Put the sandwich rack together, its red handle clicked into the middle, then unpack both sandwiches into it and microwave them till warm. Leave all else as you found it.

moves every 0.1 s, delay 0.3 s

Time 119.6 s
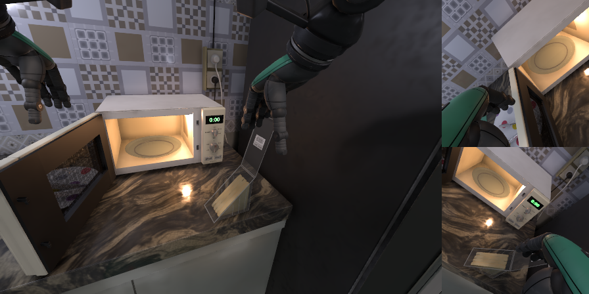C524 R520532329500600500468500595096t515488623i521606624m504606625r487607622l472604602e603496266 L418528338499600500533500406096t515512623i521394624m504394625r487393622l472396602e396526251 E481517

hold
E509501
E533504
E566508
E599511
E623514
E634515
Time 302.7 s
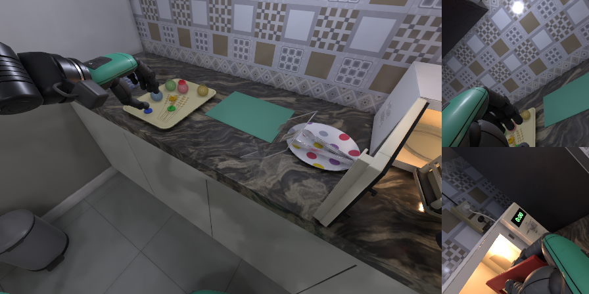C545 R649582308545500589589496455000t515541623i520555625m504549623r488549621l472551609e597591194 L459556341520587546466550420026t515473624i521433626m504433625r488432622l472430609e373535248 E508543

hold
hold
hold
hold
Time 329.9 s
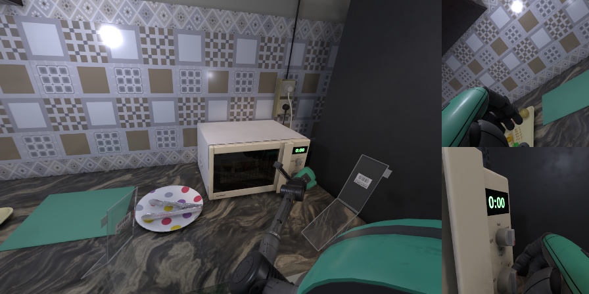C523 R587611426510556582583450524017t515524624i515568625m506543568r490540560l479540554e523602306 L389564269478587545537550422026t515473624i521433626m504433625r488432622l472430609e403542143 E460521

R501499500499500506500t500511498i501489498r499502499
R502499501497500512500t501517496i502483496
R502499501495500516500t502518496
R502499501495500517500t502516496i502486496m500501499
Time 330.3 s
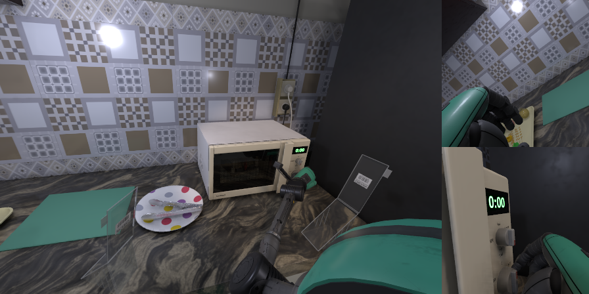C523 R586611426509556582584451524017t515524624i515569625m506544564r490541557l478541552e523602306 L389564269478587545537550422026t515473624i521433626m504433625r488432622l472430609e403542143 E460521

R502499501495500517500t501513497i501488497r500501499
R502499501495500517500t501511498i501491498
R502499501495500518500t501509498i501492498l500500499
R502500501495500518500t501508499i501494499
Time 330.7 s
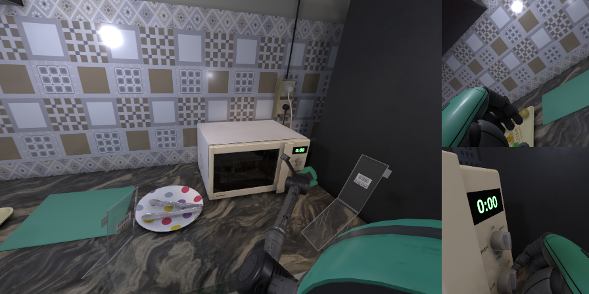C523 R587611426497562579592471526017t515524624i515568625m506545563r490543557l478541551e526601308 L389564269478587545537550422026t515473624i521433626m504433625r488432622l472430609e403542144 E460521

R502500501495500518500t502507499i501494499m500500501l501500500
R502500501495500517500r500499501l501500501
R502500501495499517500t502506499i501495499m500499502r500499502l501500502
R502500501495499518500m500499502
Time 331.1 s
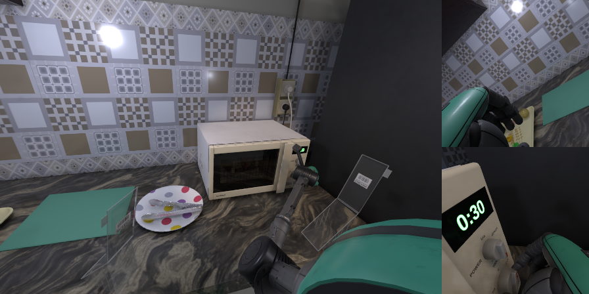C523 R587611426481565574596498527018t514524624i515568625m506545563r490543556l478541551e527597314 L389564269478587545537550422026t515473624i521433626m504433625r488432622l472430609e403542144 E460521

R502500501495500518500t501505499m500499502r500499502l500499502
R502500501495500517500m500500502
R502499501496500516500t501507499i500494499m500500501
R501499501496500514500i501493498r500501499l500500499
